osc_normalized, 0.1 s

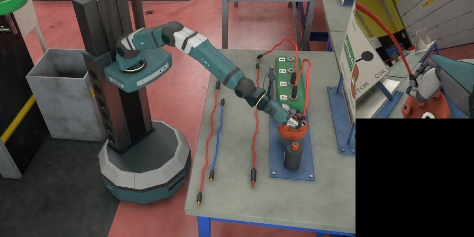R 920 74 133, 68 60 -42, 68 -73 6, 3, tips 19 33 107, 18 58 109, 7 45 63. Base. Camera 1319 -860 1029, -56 49 -67, 71 70 -8

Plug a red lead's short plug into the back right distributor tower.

[0.003, 0.001, -0.001, 0.000, 0.000, 0.000, 1.00, 0.000, 0.000, 0.000, 0.000, 0.000, 0.000, 0.000, 0.000, 0.000, 0.000, 0.000, 0.000]
